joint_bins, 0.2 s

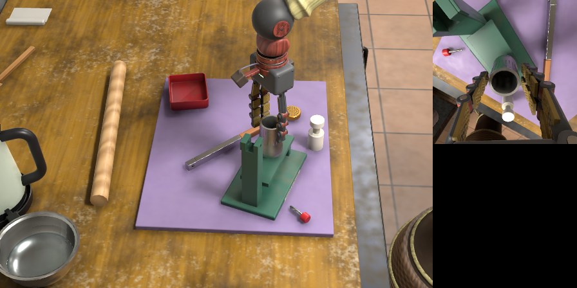R joints -29 34 20 65 0 60 167, 656 354 160, -1 0 -100, 67 -74 -1, 60. Torso joints 248. Camera 576 1534 1224, 12 -72 -69, -99 -14 -3

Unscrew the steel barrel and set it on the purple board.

128 128 128 128 128 128 134 73 128
